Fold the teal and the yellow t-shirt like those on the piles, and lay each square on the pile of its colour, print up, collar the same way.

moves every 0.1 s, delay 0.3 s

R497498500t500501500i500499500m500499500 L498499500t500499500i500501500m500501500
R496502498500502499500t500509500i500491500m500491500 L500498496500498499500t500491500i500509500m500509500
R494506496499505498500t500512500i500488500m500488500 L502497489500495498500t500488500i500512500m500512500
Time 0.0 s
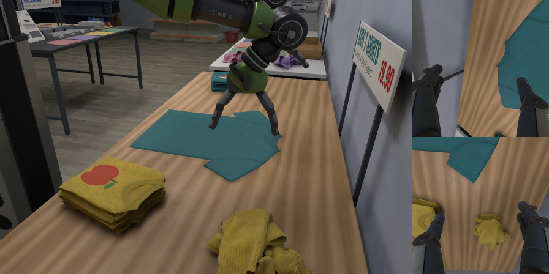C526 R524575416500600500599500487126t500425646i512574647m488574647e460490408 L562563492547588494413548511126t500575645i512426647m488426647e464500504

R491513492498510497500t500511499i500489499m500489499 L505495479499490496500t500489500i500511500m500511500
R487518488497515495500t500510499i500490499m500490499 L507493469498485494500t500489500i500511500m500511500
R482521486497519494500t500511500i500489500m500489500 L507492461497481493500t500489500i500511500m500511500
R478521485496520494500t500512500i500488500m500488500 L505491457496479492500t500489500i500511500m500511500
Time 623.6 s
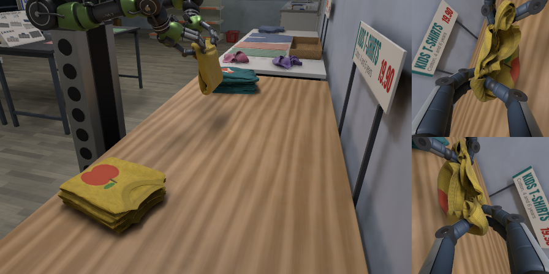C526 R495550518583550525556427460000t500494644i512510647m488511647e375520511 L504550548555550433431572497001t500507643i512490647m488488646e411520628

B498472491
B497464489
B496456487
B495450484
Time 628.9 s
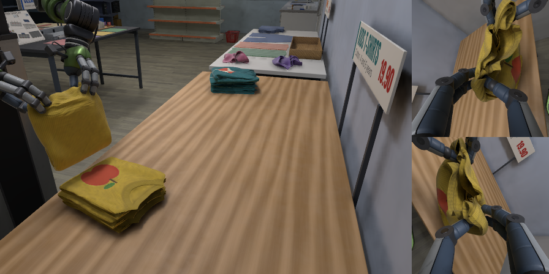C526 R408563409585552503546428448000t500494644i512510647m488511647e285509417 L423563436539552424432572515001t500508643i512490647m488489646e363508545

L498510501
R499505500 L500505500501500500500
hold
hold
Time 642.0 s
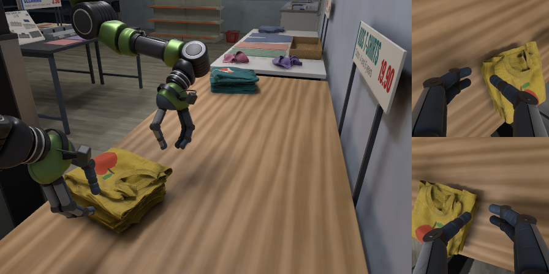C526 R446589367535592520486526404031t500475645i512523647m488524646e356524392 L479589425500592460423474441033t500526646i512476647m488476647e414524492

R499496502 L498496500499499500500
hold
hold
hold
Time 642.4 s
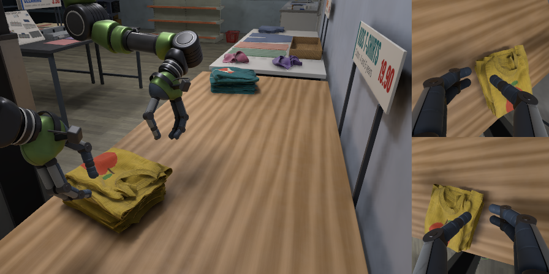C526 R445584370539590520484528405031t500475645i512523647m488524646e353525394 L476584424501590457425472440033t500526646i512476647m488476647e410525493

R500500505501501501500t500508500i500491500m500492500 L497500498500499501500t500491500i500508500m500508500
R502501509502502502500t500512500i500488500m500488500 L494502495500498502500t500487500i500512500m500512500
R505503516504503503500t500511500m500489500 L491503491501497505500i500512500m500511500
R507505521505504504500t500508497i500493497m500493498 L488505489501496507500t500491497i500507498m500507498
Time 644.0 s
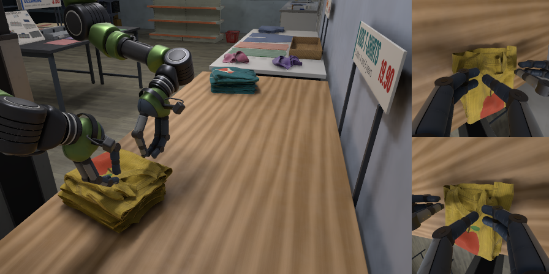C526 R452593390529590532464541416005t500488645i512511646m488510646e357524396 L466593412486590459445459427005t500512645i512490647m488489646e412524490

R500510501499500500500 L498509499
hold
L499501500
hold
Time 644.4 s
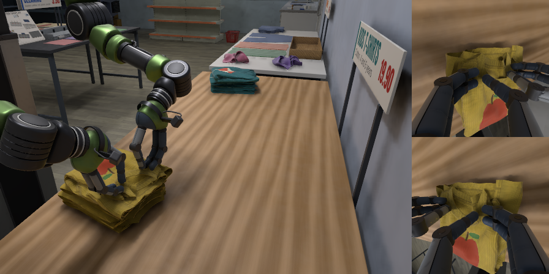C526 R452600391528590533463542417005t500488645i512511646m488510646e359523395 L465599410486590459446459427005t500512645i512489647m488489646e414524488

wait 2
R499503501 L499502500
R499506500 L499504501
R498506499 L499504501
R498504497499500501500 L500502501
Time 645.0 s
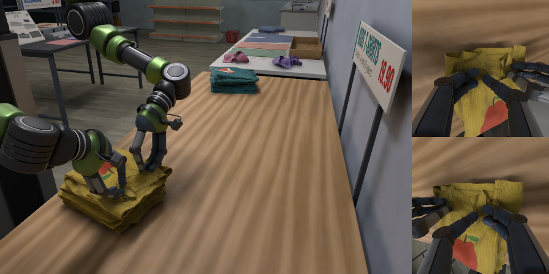C526 R453601391528590532463541416005t500488645i512511646m488510646e360523395 L465600410486590459445459427005t500512645i512489647m488489646e414524488

R497502495498500501500i500500501 L501500501
R497501493497500502500m500503501 L502500502
R496501492496500502500i500501501m500504502 L502500503
R496501491496500502500i500502501m500505502 L502500503m500499501
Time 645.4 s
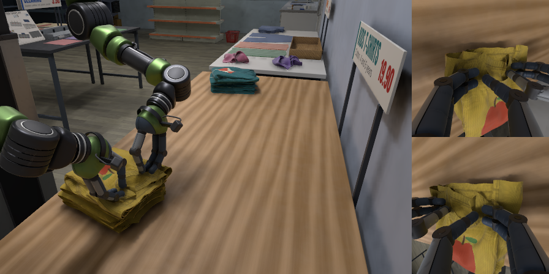C526 R452603391528591532463540416004t500488645i512510646m488508645e360523394 L465601410486590459445459427005t500512645i512489647m488490646e415524488

R496501491496500502500i500503501m500506503 L502500503
R496501491496501502500 L502500502i500499500
R497501492497501502500m500507503 L502500502m500498501
R497501493497500502500i500504501m500508503
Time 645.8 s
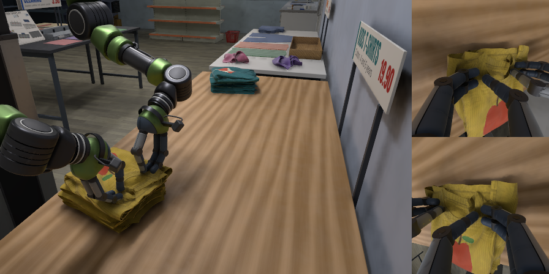C526 R451603388526592528462536415003t500488645i512509646m488508645e360523394 L466601411486590459445459427005t500512645i512490646m488490646e415523488

R497501495m500509503 Li500498501
Rm500510503 L500500501
R498501498499500500500i500504501m500511504 Lm500497501
Ri500505501
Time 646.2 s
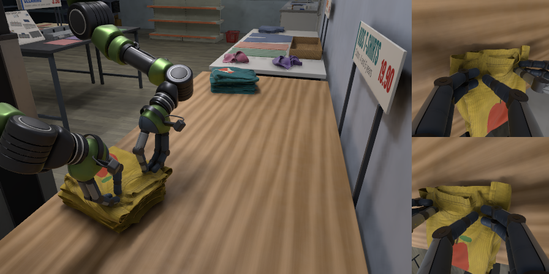C526 R451603385524594525461533414003t500488645i512509646m488507645e360523394 L466601412486590459445459427005t500512645i512490646m488490647e416523488

Rm500512504
Ri500504502m500513504
Ri500504502
Rm500514504
hold
Rm500514504 Lm500496500
R498502499
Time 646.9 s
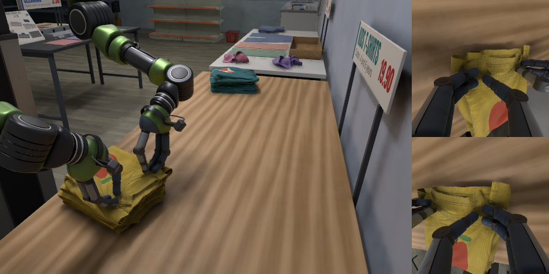C526 R451603385524594524461532414005t500488645i512511647m488509646e360523394 L466601412486590459445459427006t500512645i512489647m488488646e416523488

Rm500515504
Li500498501m500497501
Rt500494500i500509501m500521504 L499499500t500506500i500492500m500492501
R498500499t500486500i500519500m500532502 L499498500t500514500i500482500m500482501
R498498499t500479500i500530499m500543500 L499495500t500521500i500471499m500471500
R497496498t500475500i500539497m500553496 L500493500t500525500i500463497m500462497
R497493497t500475500i500543495m500558492 L501490501t500525500i500461495m500457495
R495486496i500535494m500551490 L502483503i500480499m500474497
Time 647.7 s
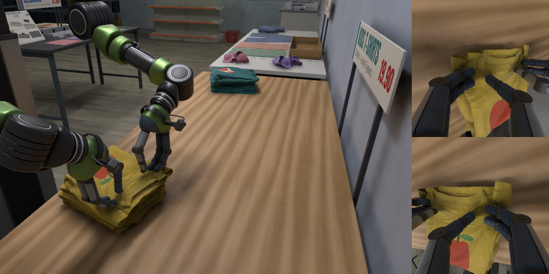C526 R451602385524594524461532414029t500476645i512524646m488520645e360523394 L466601412486590459446459427032t500524646i512475646m488477646e416523488

R495479495i500517497m500530493 L502475506i500499501m500498501
R493470493500500499500i500492503m500487504 L501471510500501498500i500509503m500510503
R490469492499499498500t500499500i500483505m500474508 L500471513500501497500m500511503
R486470490498498496500i500484504m500474507 L499473517500501495500
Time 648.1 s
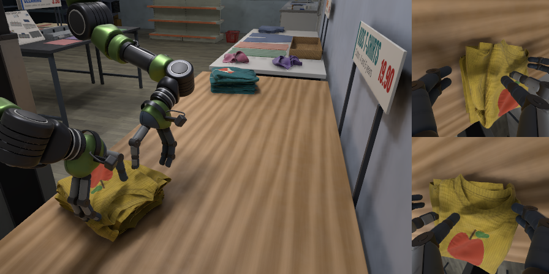C526 R450598384524594524461532413103t500452646i512566641m488577638e358524395 L467596412486590460445459427089t500548646i512444645m488441644e414524489

R485472489497498495500 L500476519500501493500
R483473488497497494500 L500477520500502492500
R482474489497497494500 L500478521500503491500
R480474490497497493500 L500477522500503491500
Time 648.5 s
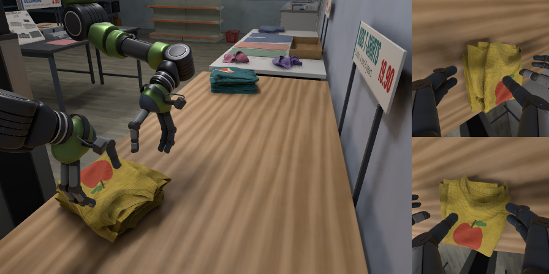C526 R446589380527594522463531412083t500451646i512550646m488551646e353525397 L468587417490591460443462428081t500549646i512451647m488451647e409525493

R479475492496497493500m500499500 L499477522501503491500
R478475495495496494500 L498477523501503491500
R477475498494496494500 L496477523501504491500
R476476500494495495500 L492477523500504491500
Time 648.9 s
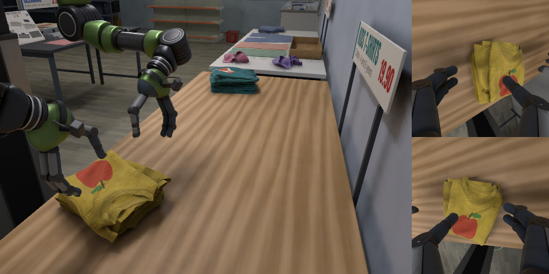C526 R441580377533592520469531410081t500451646i512548646m488549647e347526400 L468580424498592460437468429081t500549646i512452647m488452647e402526497

R475477501493495495500 L489477522500505491500
R474478501493495496500 L486478522500505491500
R473479502492495496500 L484479522500505492500
R473481503492495497500 L483480522500505492500
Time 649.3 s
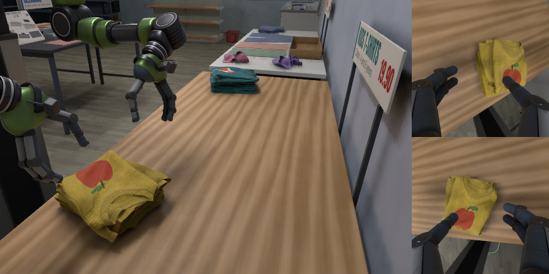C526 R433572376538591516475526407081t500451646i512548646m488548647e340526404 L466572432506592460431475432081t500549646i512452647m488452647e396526500

R473482503492495497500 L483482521500505492500
R477485503493495498500 L484485518500505493500
R482488503494496498500 L488488514500504494500
R489493502 L492493508
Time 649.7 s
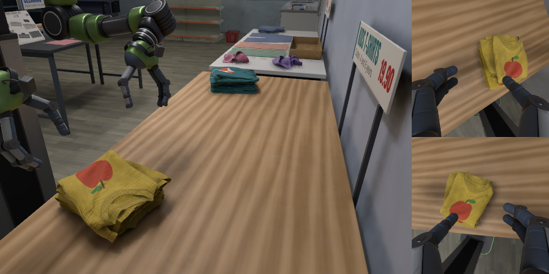C526 R425566376541591510481519404081t500451646i512548646m488548647e333526410 L461566439512591460425482436081t500549646i512452647m488452647e387526503

L497496504
hold
hold
hold
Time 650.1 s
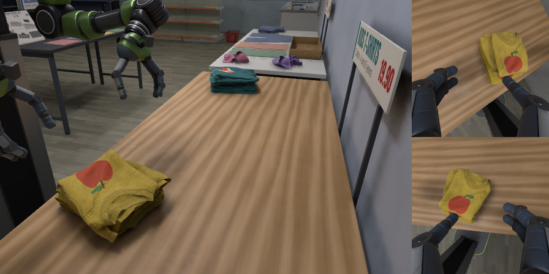C526 R420563377543590506485514402081t500451646i512548646m488548647e330526413 L458563442516590459422486439081t500549646i512452647m488452647e383525505

hold
hold
hold
hold
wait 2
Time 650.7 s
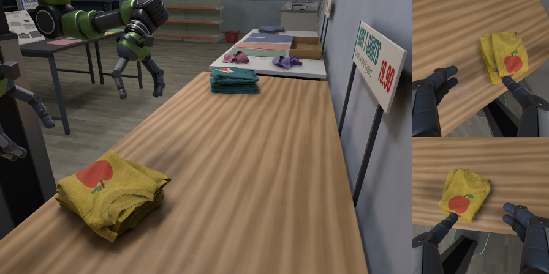C526 R420563377543590506485514402081t500451646i512548646m488548647e330526413 L459563442516590459422486439081t500549646i512452647m488452647e383525504

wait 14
L499500500m500501500
L499502496501500500500t500491500i500509500m500509500
L500504491501500501500t500489500i500512500m500512500
L501507485502499502500t500489500i500512500m500512500
L503509479502499503500t500488500i500512500m500512500
L503511476502499503500t500488500i500512500m500512500
L503512474502499503500t500488500i500512500m500512500
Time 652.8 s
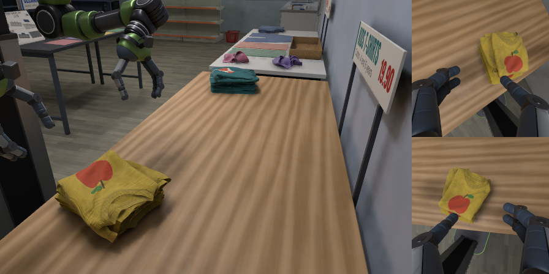C526 R420563377543590506485514402081t500451646i512548646m488548647e330526413 L459564440515591460422486439063t500541646i512460647m488460647e384526504

L503512474503498503500t500496499i500503499m500503499
L503512474503498503500t500485495i500512497m500512497
L503512475503498503500t500497499i500502499m500502499
L502513475502498503500t500488497i500510498m500509498
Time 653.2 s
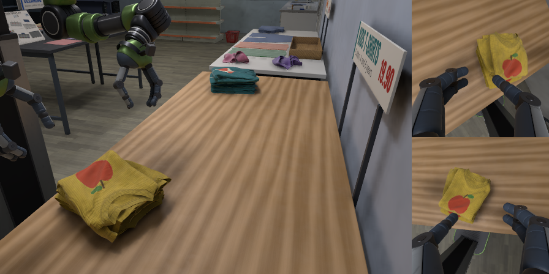C526 R420563377543590506485514402081t500451646i512548646m488548647e330526413 L460567432512592463424485437036t500527646i512474647m488474647e390526503

L503513475502498503500t500503502i500499501m500499501
L503514475502498503500t500495499i500505500m500504500
L503514475503499503500t500506502i500497502m500497502
L503515476503499503500
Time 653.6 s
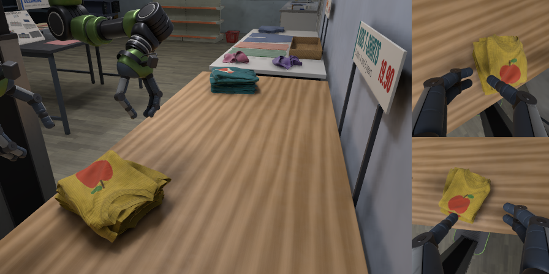C526 R420563377543590506485514402081t500451646i512548646m488548647e330526413 L461572424510594467426484435020t500517643i512481645m488481645e396526500

L503516476503499503500
L504516477503498503500
L503518478503498503500
L503519479503499503500
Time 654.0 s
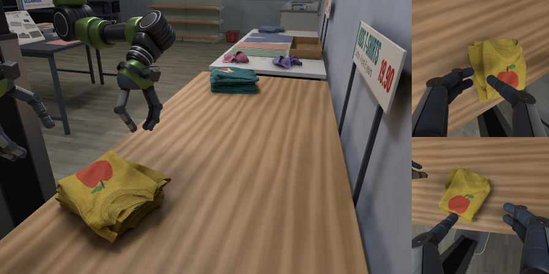C526 R420563377543590506485514402081t500451646i512548646m488548647e330526413 L462577416507595470427484433026t500522645i512479647m488479647e402526495

L503520481503499503500
L503521483504499503500
L503523485504499503500
L503524486504499503500
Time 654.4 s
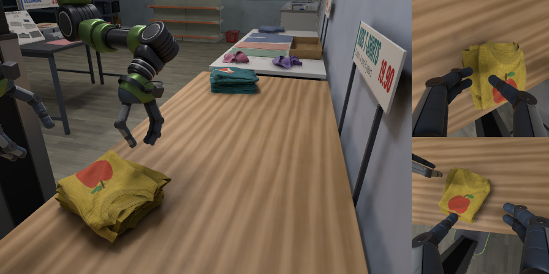C526 R420563377543590506485514402081t500451646i512548646m488548647e330526413 L464583408504596474429484432028t500523645i512478647m488478647e408525489

L502521489503499502500
L501517492
L500510496501500500500
L500504499501500500500
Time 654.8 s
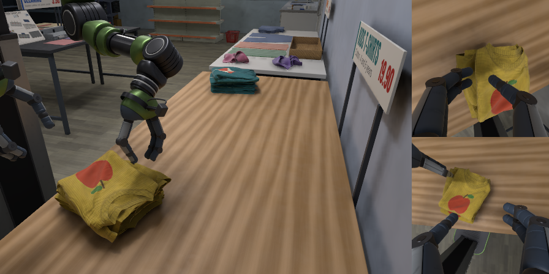C526 R420563377543590506485514402081t500451646i512548646m488548647e330526413 L465591403500598478430484430028t500523645i512478647m488478647e414523484

hold
hold
hold
L499502500501500500500
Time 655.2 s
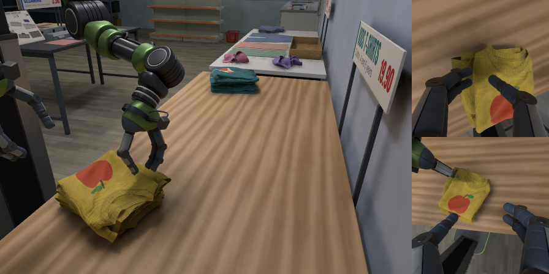C526 R420563377543590506485514402081t500451646i512548646m488548647e330526413 L465594402500598480431485430028t500523645i512478647m488478647e415522482

L499505500502500500500
L499509500504500500500
L499512501505500499500
L498514501506500499500
L498514501506500499500
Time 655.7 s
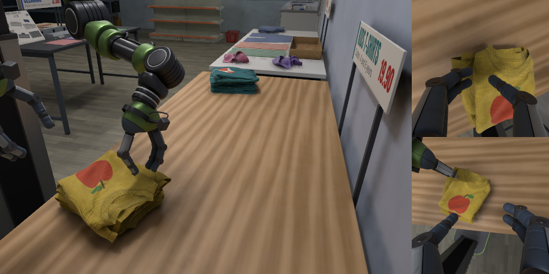C526 R420563377543590506485514402081t500451646i512548646m488548647e330526413 L465595402500598481431486429028t500523645i512478647m488478647e416522481

L499512500506500499500
L499510501
L499506501503500500500
hold
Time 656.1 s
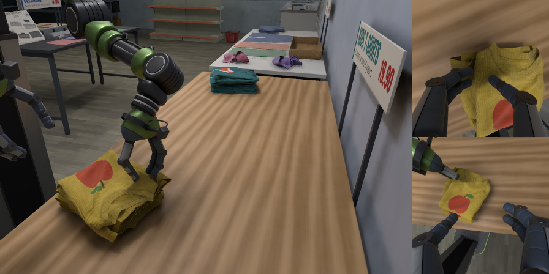C526 R420563377543590506485514402081t500451646i512548646m488548647e330526413 L465600402500599488431491429028t500523645i512478647m488478647e418521478

hold
hold
hold
hold
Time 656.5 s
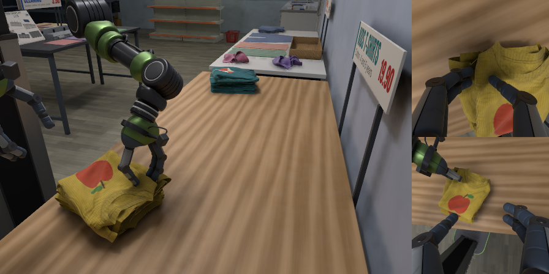C526 R420563377543590506485514402081t500451646i512548646m488548647e330526413 L465602402500600491431494428028t500523645i512478647m488478647e419521477

L500500501t500496500i500506500m500505500
hold
L501500502t500496500i500506500m500505500
Lt500496501i500506500m500505500
L501499502t500496500i500506500m500505500
L501499502t500495500i500506500m500505500
